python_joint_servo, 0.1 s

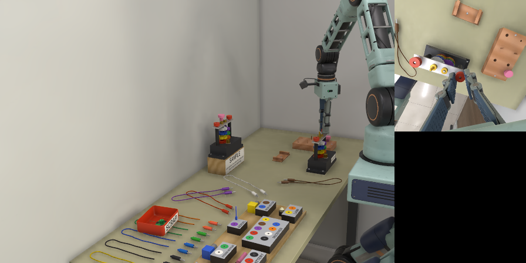R joints 57 29 4 106 -3 45 -85, 313 -386 805, 0 -1 -100, 56 -83 1, 20. Torso joints 236. Base. Camera -141 1310 1358, 49 -82 -31, -86 -50 -5
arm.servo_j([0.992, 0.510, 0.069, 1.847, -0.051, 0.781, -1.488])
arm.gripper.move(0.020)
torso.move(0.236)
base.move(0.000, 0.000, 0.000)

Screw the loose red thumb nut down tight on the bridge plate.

arm.servo_j([0.914, 0.508, -0.034, 1.846, 0.029, 0.783, -1.112])
arm.gripper.move(0.011)
